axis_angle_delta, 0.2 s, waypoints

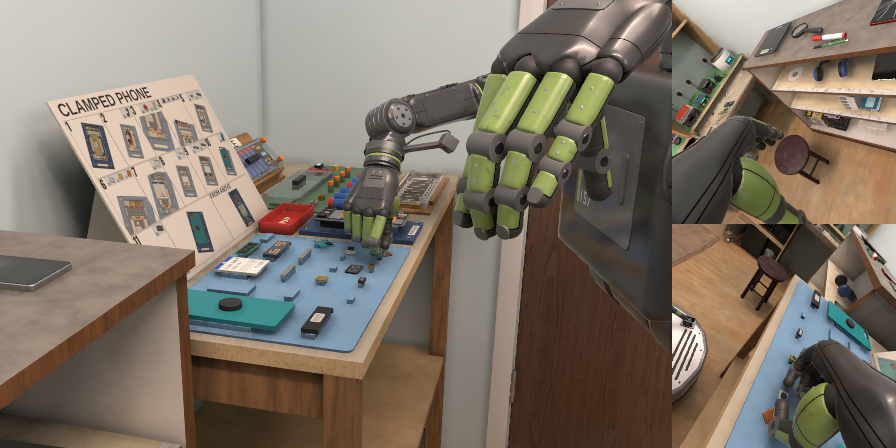R 324 -277 12, -1 1 -100, 36 93 1, 6, tips 17 32 106, 18 63 108, 6 43 74, -10 40 66, -22 39 59. L 295 369 277, 0 1 -100, -83 -55 -1, 96, tips 15 12 123, 21 -106 124, 4 -106 125, -13 -107 122, -28 -104 102. Base. Camera 439 792 388, -4 -96 -29, -100 4 1

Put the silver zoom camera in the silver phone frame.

right position: 0.1 0.1 0.0; rotation: -0.04 0.01 1.00 0.5; gripper: 0.1; thumb: 0.0 0.4 0.0; index: 0.1 -0.5 0.0; middle: 0.0 0.0 0.0; ring: 0.0 0.0 0.0; little: 0.0 0.0 0.0
left position: 0.0 0.0 0.0; rotation: 0.68 0.59 -0.44 0.4
base: 0.0 0.0 0.0
